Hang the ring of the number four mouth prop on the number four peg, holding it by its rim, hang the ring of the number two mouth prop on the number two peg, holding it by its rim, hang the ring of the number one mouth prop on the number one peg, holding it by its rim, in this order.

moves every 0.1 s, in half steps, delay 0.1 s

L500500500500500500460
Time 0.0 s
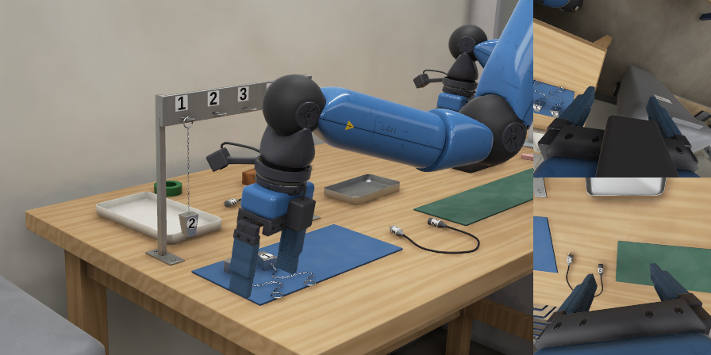C516 R593604641488599497552509585094e672566615 L500604483487599505443496418094e578560516

L503498506500506500460
L505494519500514502460
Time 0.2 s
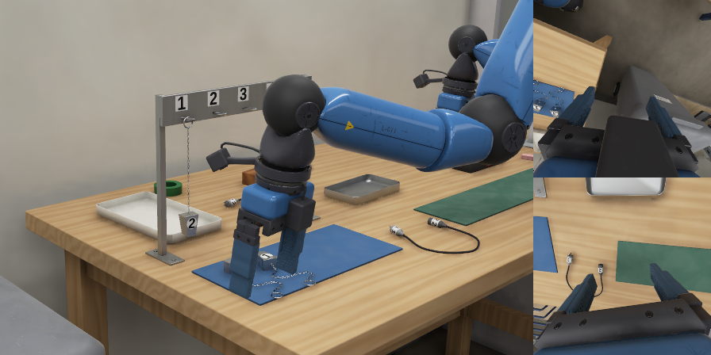C516 R593604641488599497552509585094e672566615 L500604483487599505442496418094e578560516

L511492538501526506500
L516486559501542508460
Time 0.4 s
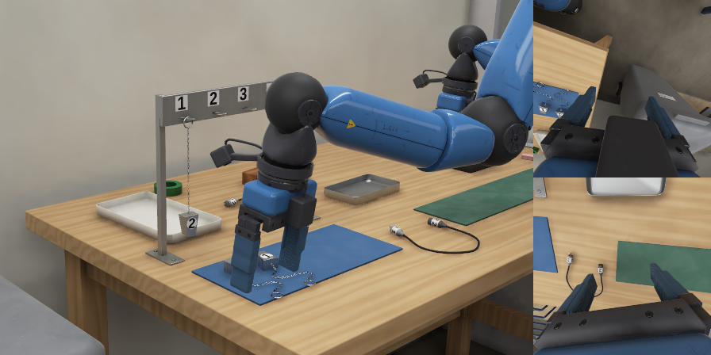C516 R593604641488599497552509585094e672566615 L501603486486599506437495423083e579560517

L520482575501554510470
L523482584498560514500
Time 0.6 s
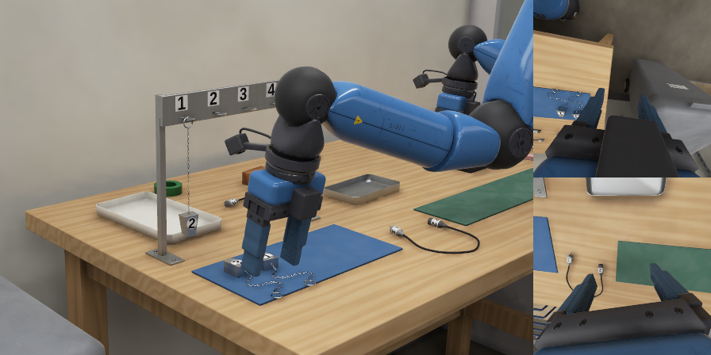C516 R593604641488599497552509585094e672566615 L503601493484598509424493436054e582562519

L524482586498562516500
L526482586498562516500
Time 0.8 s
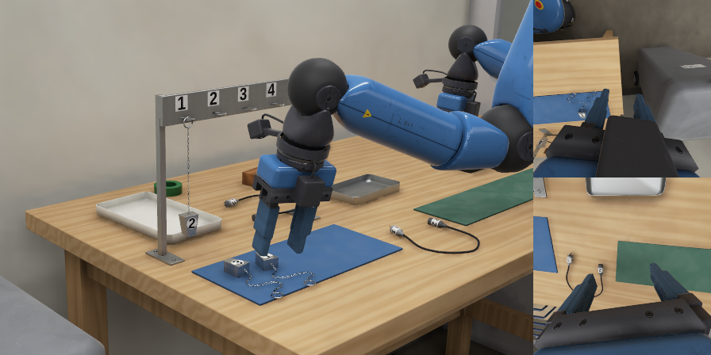C516 R593604641488599497552509585094e672566615 L505599503480597512411487456046e587565523

L524482586498562518500
L524482586498562518500
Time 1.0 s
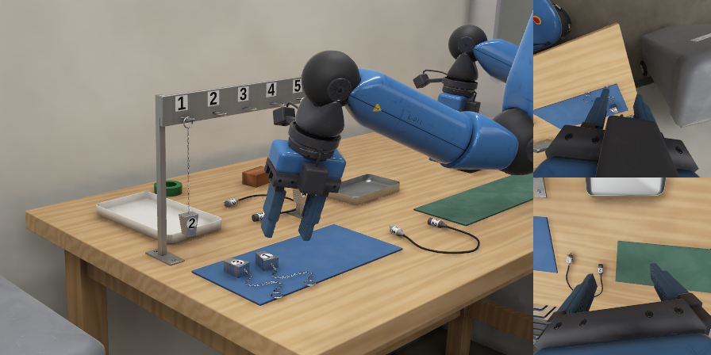C516 R593604641488599497552509585094e672566615 L508597512477596516404481478046e592566527

L524480586495562520500
L524480586495562522500
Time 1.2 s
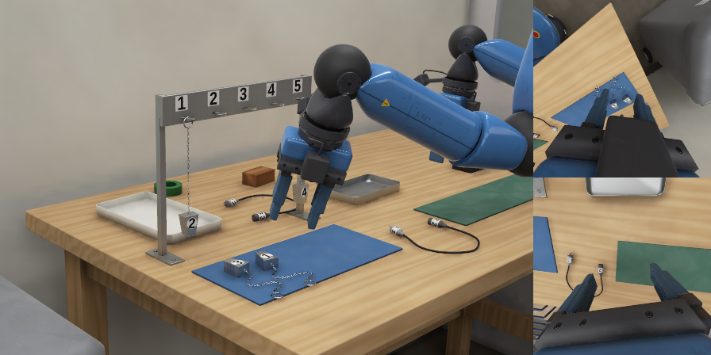C516 R593604641488599497552509585094e672566615 L511595522475595520404474502046e597568530

L525482584493562521500
L525482584493560523500
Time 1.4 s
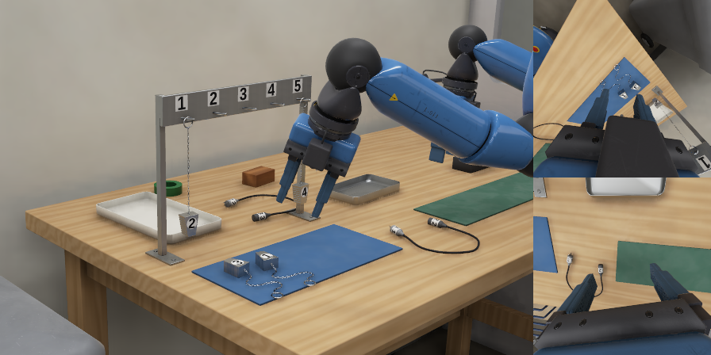C516 R593604641488599497552509585094e672566615 L514593532472593524409466526046e601569532

L523482582492558525500
L525484582490558525500
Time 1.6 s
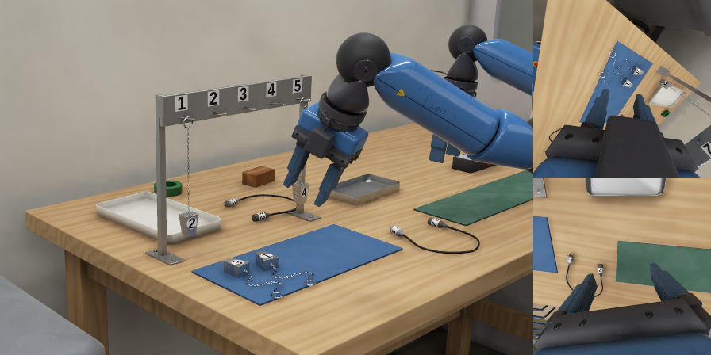C516 R593604641488599497552509585094e672566615 L516591541469591527421460547046e606569534

L523484584490558527500
L523482584490558529500
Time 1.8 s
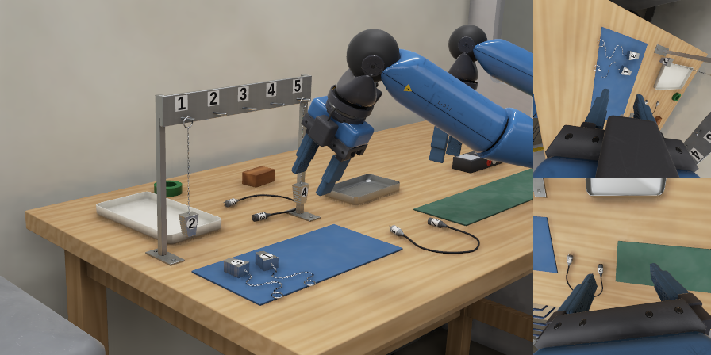C516 R593604641488599497552509585094e672566615 L519589550467589530438455564046e610570535

L523482582488558531500
L521484580488556531500
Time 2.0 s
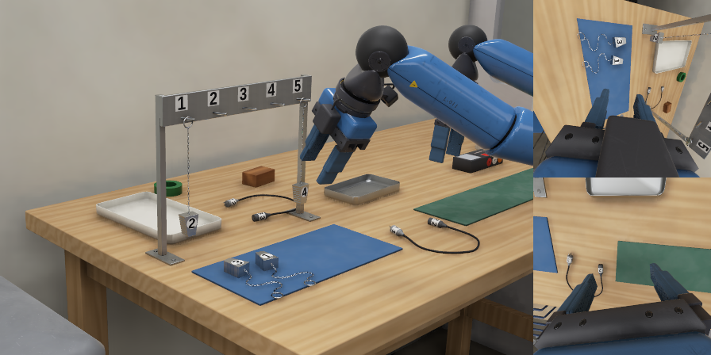C516 R593604641488599497552509585094e672566615 L522587560464587534460452578046e614570535

L521482580488554531500
L521482582485554532500
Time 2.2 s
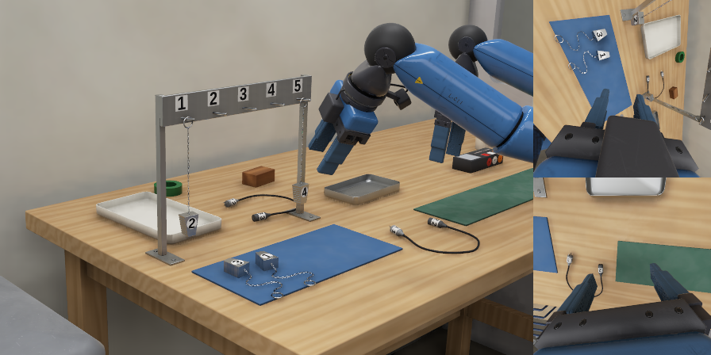C516 R593604641488599497552509585094e672566615 L524585569461584538483454587046e618570534

L519482581485554534500
L519484581485552534500
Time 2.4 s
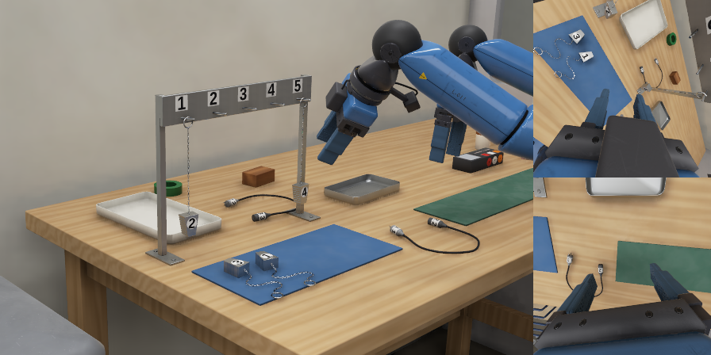C516 R593604641488599497552509585094e672566615 L526583578459581541508459591046e619570534

L519484581483552536500
L519482581483550538500
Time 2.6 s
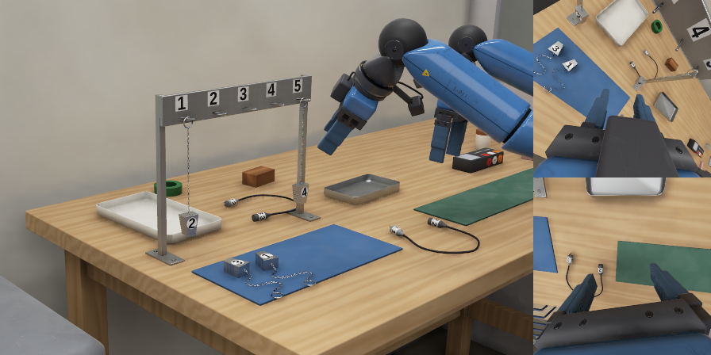C516 R593604641488599497552509585094e672566615 L528582587457578544531467589046e620570533

L515482581483548538500
L513482581483546536500
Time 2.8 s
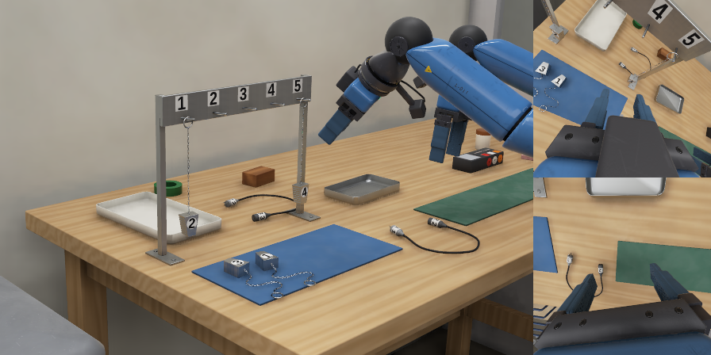C516 R593604641488599497552509585094e672566615 L530580596454575547552480583046e620570532

L504486569486536528500
L495492552491522519500
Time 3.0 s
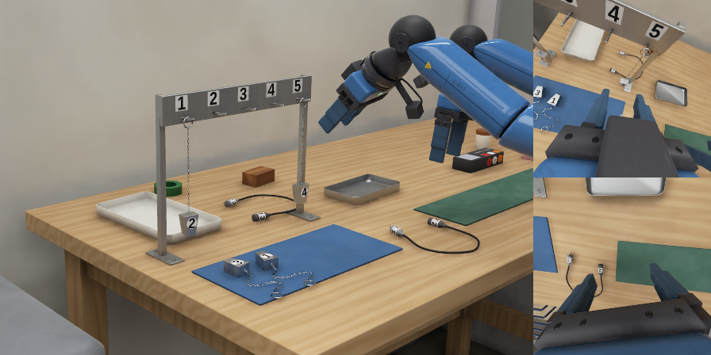C516 R593604641488599497552509585094e672566615 L531578605452572550567493574046e618570532

L489494537497512510500
L485498524
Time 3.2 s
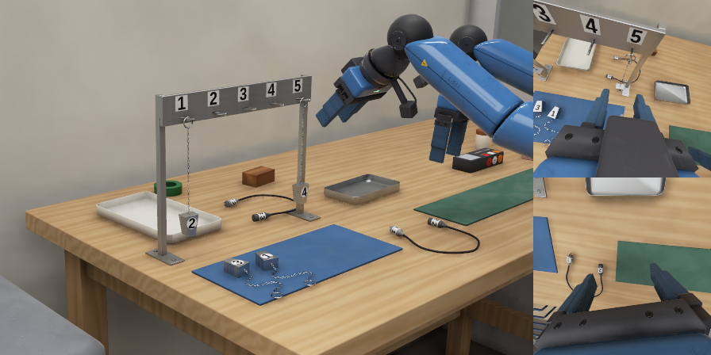C516 R593604641488599497552509585094e672566615 L530577610451571551572500569046e616570534

L488498514500500500500
hold
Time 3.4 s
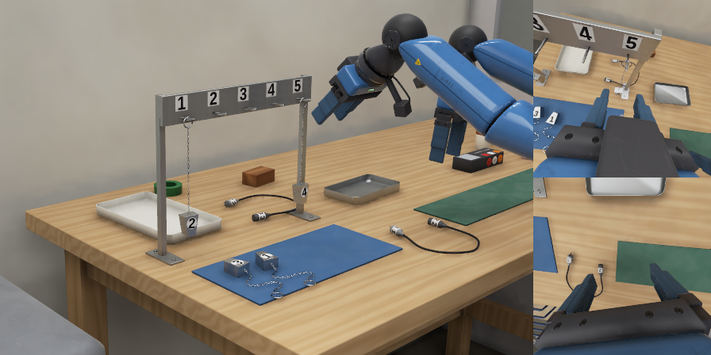C516 R593604641488599497552509585094e672566615 L529577612452571552573500568046e613570536

L500498500
hold
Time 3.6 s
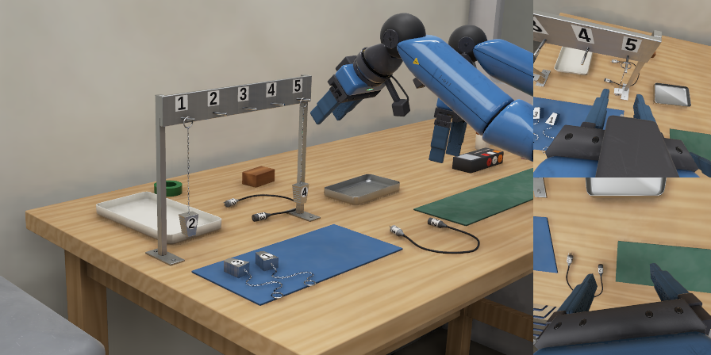C516 R593604641488599497552509585094e672566615 L529577613452571551573500569046e613570536

hold
L495498503
L489496509
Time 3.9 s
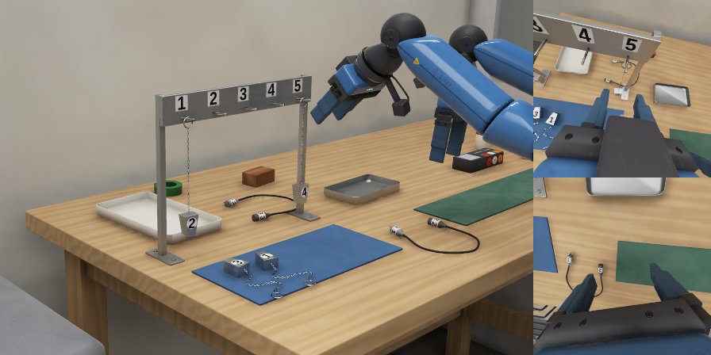C516 R593604641488599497552509585094e672566615 L528577613452571551573500569046e613570536

L479492519
L472488528
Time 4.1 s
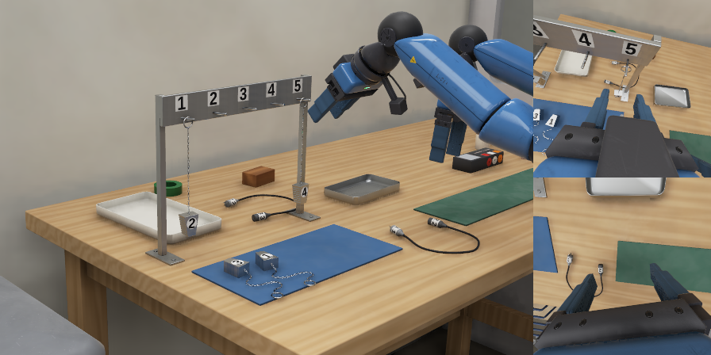C516 R593604641488599497552509585094e672566615 L527576614452571551573500569046e611570538

L470488530
L474494527
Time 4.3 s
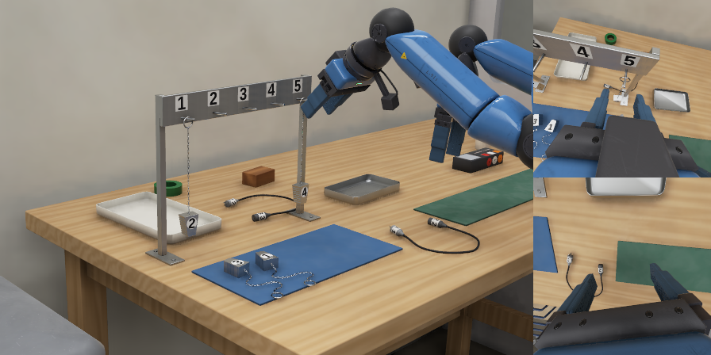C516 R593604641488599497552509585094e672566615 L523575618451571551573500569046e608569541

L481498522
L486498514
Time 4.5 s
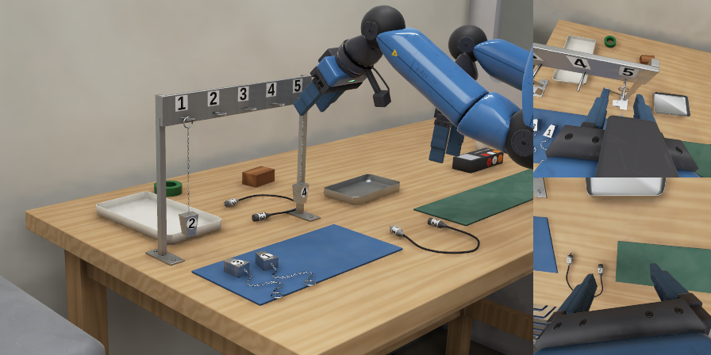C516 R593604641488599497552509585094e672566615 L521575621452571551573500569046e604569544

L491498509
hold
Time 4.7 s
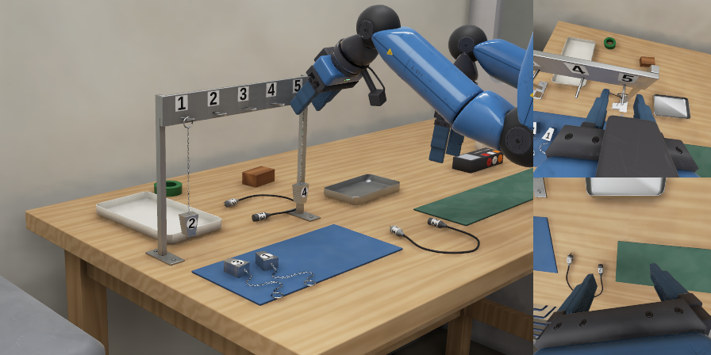C516 R593604641488599497552509585094e672566615 L519575622452571551573500569046e603568545

hold
L500500500500500500460
L500500500500500500460
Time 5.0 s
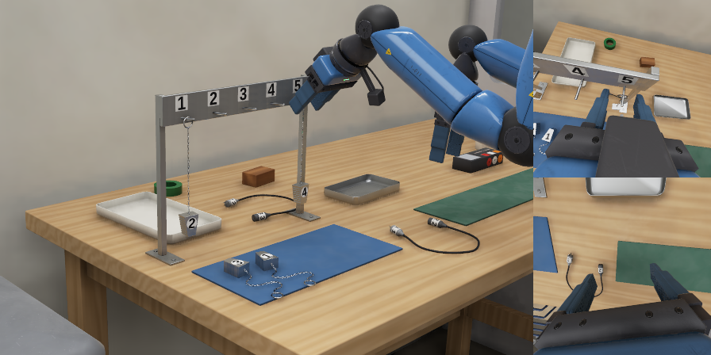C516 R593604641488599497552509585094e672566615 L519575622452571551573500569046e602568546

L500498500500500500460
L500498500500500500461
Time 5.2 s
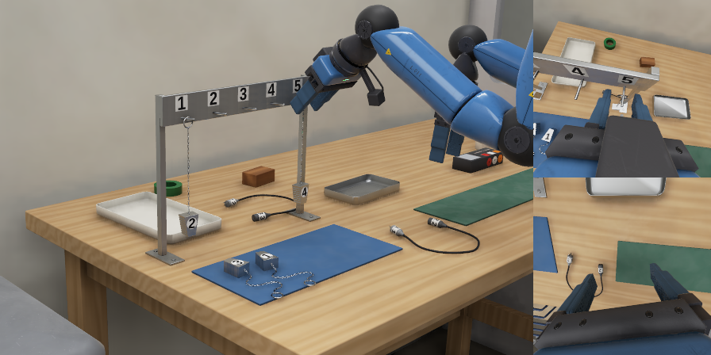C516 R593604641488599497552509585094e672566615 L519575622452571551573500569032e602568546

hold
hold
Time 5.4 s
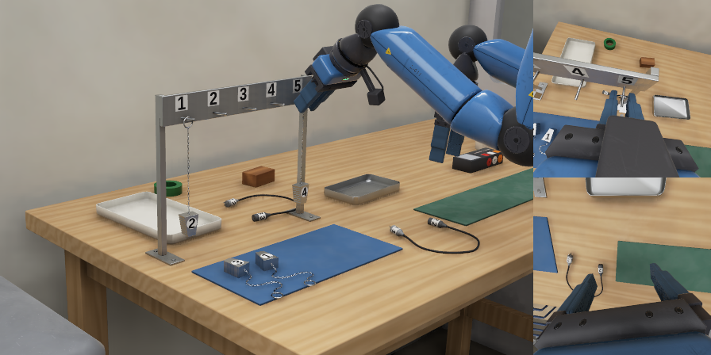C516 R593604641488599497552509585094e672566615 L519574622452571551573500569019e602568546

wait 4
L502498498
L505494497
L509492491
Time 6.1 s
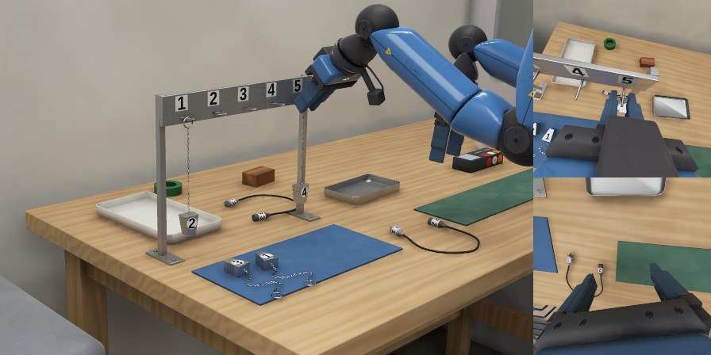C516 R593604641488599497552509585094e672566615 L519574622452571551573500569019e602568546

L512492488
L514494484
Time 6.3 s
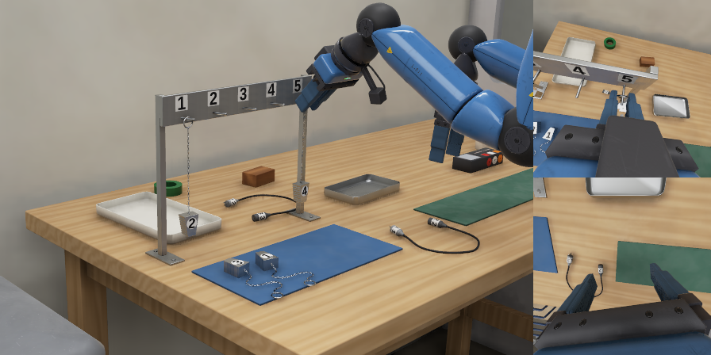C516 R593604641488599497552509585094e672566615 L520574621452571551573500569019e603568545

L516494484
L514494484
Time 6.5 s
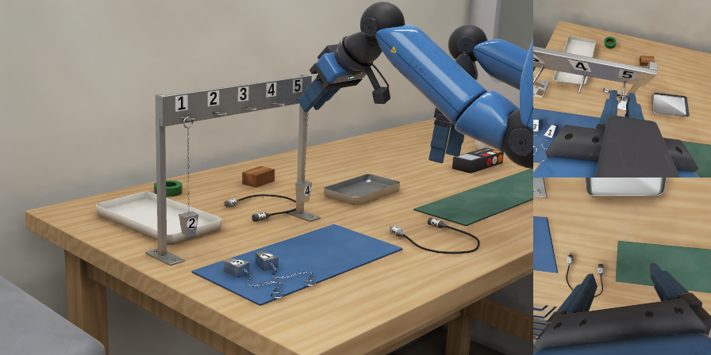C516 R593604641488599497552509585094e672566615 L521573620452571551573500569019e604569544

L511498481
L504500474
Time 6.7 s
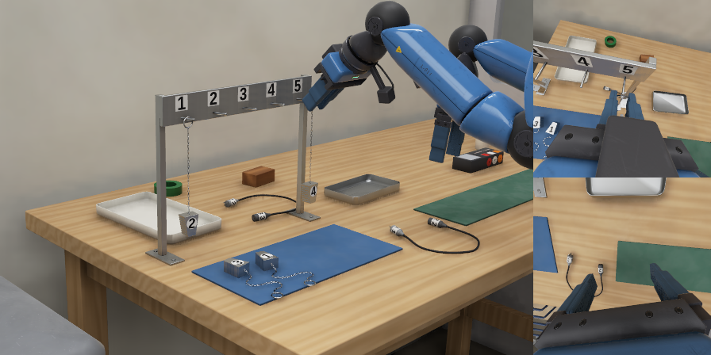C516 R593604641488599497552509585094e672566615 L523573618452571551573500569019e605569543

L496498469
L486498470
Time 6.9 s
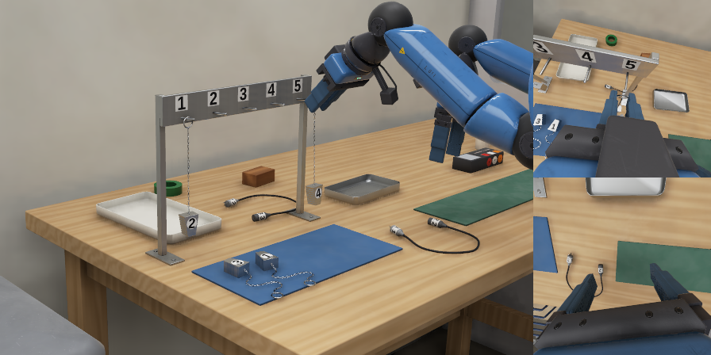C516 R593604641488599497552509585094e672566615 L523573615452571551573500569019e607569541

L478500471
L476500472
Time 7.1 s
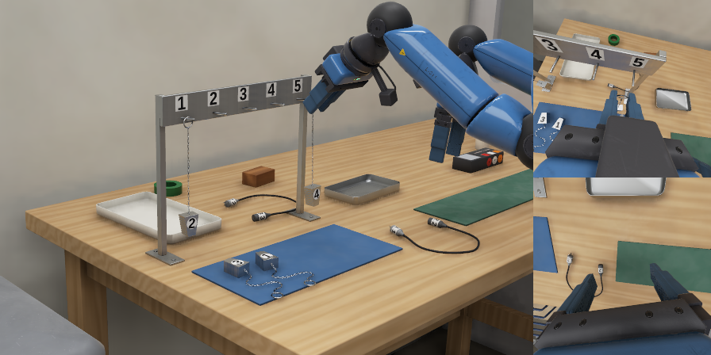C516 R593604641488599497552509585094e672566615 L522573612452571551573500569019e607569540

L473498474
L473498476
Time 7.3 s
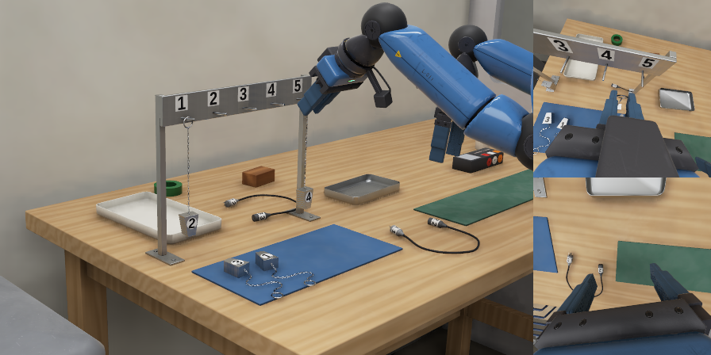C516 R593604641488599497552509585094e672566615 L519573609452571551573500569019e607569540

L475498476
L482498481500498502500
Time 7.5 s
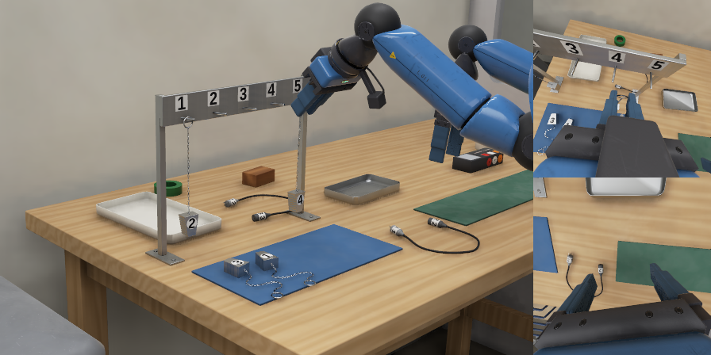C516 R593604641488599497552509585094e672566615 L516573606452571551573500569019e605569540

L490498488
L495498493
